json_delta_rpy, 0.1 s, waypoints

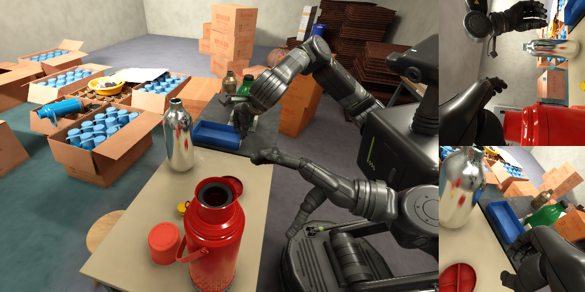R 567 -91 243, -1 -1 -100, 27 -96 0, 25, tips 15 27 124, 21 67 125, 4 68 125, -12 69 122, -28 71 109. L 535 223 311, 83 10 -54, -37 84 -41, 96, tips 14 27 114, 21 -120 115, 4 -121 116, -13 -122 112, -28 -117 93. Camera 638 487 634, 0 -79 -62, -100 -3 4

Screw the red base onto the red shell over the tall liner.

{"right": {"position": {"x": 22.6, "y": 17.0, "z": -77.2}, "rotation": {"roll": 0.0, "pitch": -0.1, "yaw": -17.7}, "grip": 0.29, "thumb": {"thumb_x": -0.2, "thumb_y": -1.5, "thumb_z": 0.5}, "index": {"index_x": 0.0, "index_y": 1.2, "index_z": 0.4}, "middle": {"middle_x": 0.0, "middle_y": 1.1, "middle_z": 0.2}, "ring": {"ring_x": 0.0, "ring_y": -0.1, "ring_z": 0.0}, "little": {"little_x": 0.1, "little_y": -0.2, "little_z": 0.0}}, "left": {"position": {"x": 21.7, "y": 8.5, "z": -61.8}, "rotation": {"roll": 8.8, "pitch": -10.7, "yaw": -12.8}, "thumb": {"thumb_x": 0.2, "thumb_y": 0.6, "thumb_z": -0.1}, "index": {"index_x": 0.1, "index_y": -0.7, "index_z": 0.4}, "middle": {"middle_x": 0.0, "middle_y": -0.7, "middle_z": -0.2}, "ring": {"ring_x": -0.1, "ring_y": 0.0, "ring_z": 0.0}, "little": {"little_x": 0.0, "little_y": -1.4, "little_z": -1.6}}}
